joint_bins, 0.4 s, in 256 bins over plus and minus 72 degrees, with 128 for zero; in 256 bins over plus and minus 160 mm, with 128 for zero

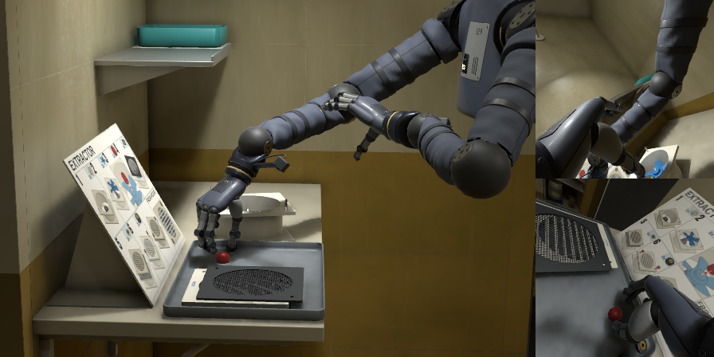R joints 54 9 -71 59 45 -46 14, 636 26 42, 0 0 -100, 80 60 0, 38, tips 15 20 124, 23 74 125, 7 73 125, -10 40 66, -21 39 59. L joints 40 41 -87 135 -46 -39 85, 366 -69 260, 50 -65 -57, -35 45 -82, 96, tips 15 12 123, 21 -106 124, 4 -106 125, -13 -107 122, -28 -104 102. Torso joints 779. Camera 710 1783 563, -9 -97 -21, -100 9 1

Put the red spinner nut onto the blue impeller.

126 125 128 121 128 133 125 102 128 128 128 128 128 128 128 128 128 128 128 128 128 128 128 128 128 128 128 128 128 128 255 128 128 128 128 128 128 128 128 128 128 128 128 128 128 128 128
